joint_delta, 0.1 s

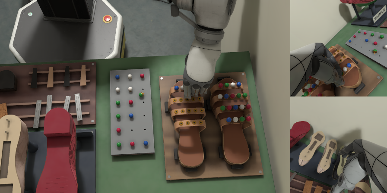R joints 87 30 -58 90 -125 95 -108, 629 54 302, 0 0 -100, 100 0 0, 104, tips 9 -10 133, 25 112 135, 7 113 135, -11 113 131. L joints -9 69 -5 110 56 -44 15, 522 556 56, 8 0 -100, -99 12 -8, 0, tips 19 -46 119, 19 -58 123, 7 -47 70, -11 -45 63. Torso joints 747. Base. Camera 862 483 839, -37 -5 -93, -8 100 -2

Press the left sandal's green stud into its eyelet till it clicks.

R501498500494500499497500 L506491488488496503494500t501494499i501507497m500499498r500499498 T499 B500500500
